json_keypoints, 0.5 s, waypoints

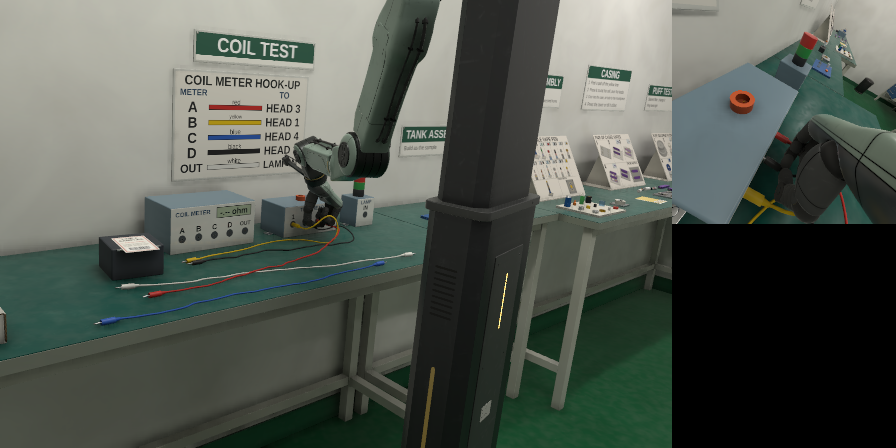R 544 -335 32, 18 14 -97, -20 -96 -18, 0, tips 20 47 129, 25 65 131, 8 53 78, -13 50 70. Base. Camera -567 1073 510, 57 -78 -25, -79 -60 8
{"arm": {"points": [522.7, -352.3, 149.0, 546.5, -325.7, 34.0, 542.5, -345.0, 30.5], "thumb": [20.4, 46.6, 128.7], "index": [24.7, 64.7, 131.4], "middle": [8.2, 52.9, 78.1], "ring": [-13.4, 50.4, 70.0]}, "base": [0.0, 0.0, 0.000]}

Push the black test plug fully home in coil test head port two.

{"arm": {"points": [535.7, -354.4, 150.0, 560.1, -328.2, 35.0, 556.3, -347.5, 31.5], "thumb": [23.8, 58.2, 122.2], "index": [27.7, 52.5, 123.9], "middle": [8.2, 52.9, 78.6], "ring": [-13.4, 49.9, 70.5]}, "base": [0.2, 0.0, 0.000]}
